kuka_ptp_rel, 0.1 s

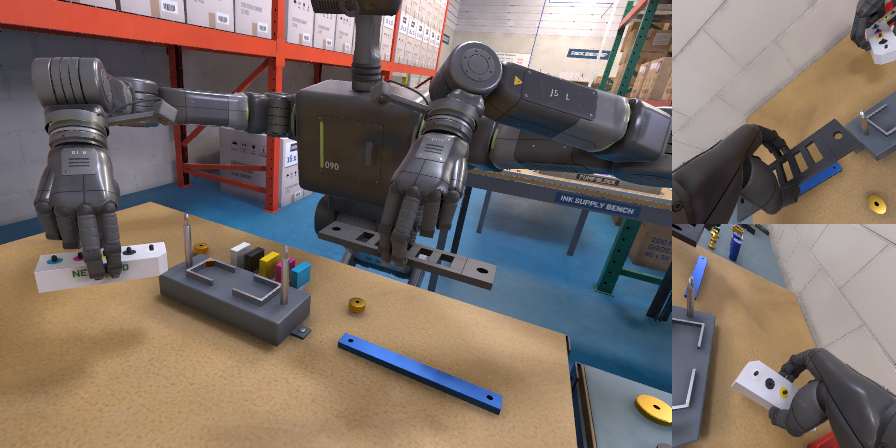R joints 103 33 -83 78 96 -63 -9, 624 -95 916, 0 -1 -100, 60 80 0, 38, tips 15 21 124, 24 73 125, 7 74 125, -10 42 57, -22 41 52. L joints 121 65 -88 127 76 -83 62, 461 236 968, 1 0 -100, -100 1 -1, 44, tips 15 -18 124, 24 -77 125, 7 -77 125, -10 -43 56, -22 -41 51. Torso joints 175. Base. Camera 884 333 1161, -84 -38 -38, -44 89 9

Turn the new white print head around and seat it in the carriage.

R: PTP_REL {A1 0.95, A2 -1.43, A3 0.69, A4 -2.32, A5 4.56, A6 -3.67, A7 -8.30}
R: GRIP(23.2)
R: SET_ring({ring_x -0.9, ring_y 1.1, ring_z -0.8})
R: SET_little({little_x -0.4, little_y 1.3, little_z -1.2})
L: PTP_REL {A1 0.17, A2 0.00, A3 0.11, A4 -0.01, A5 0.16, A6 -0.12, A7 -0.04}
L: GRIP(29.1)
SET_torso({t1 -0.9})
